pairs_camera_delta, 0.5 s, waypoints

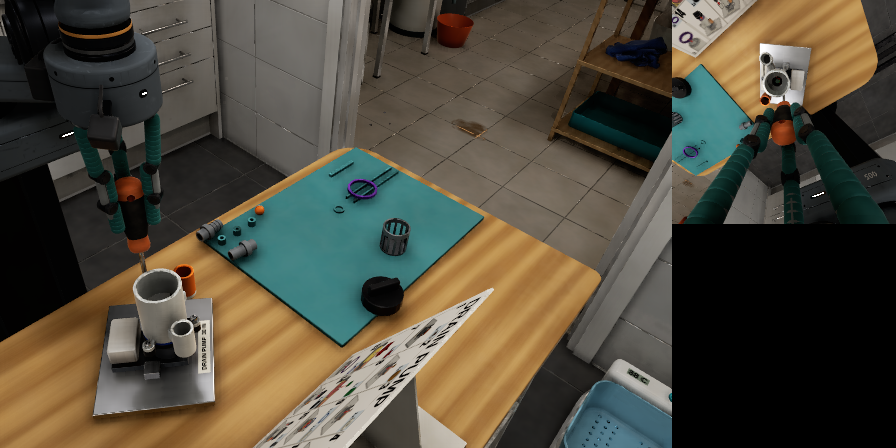R -238 -15 654, -8 76 64, -53 51 -67, 31. Base. Camera 672, 8 -75 -65

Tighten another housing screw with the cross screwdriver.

position x=+0 y=-5 z=-4 rotation rx=+0.9 ry=-13.4 rz=-11.7 grip=-12
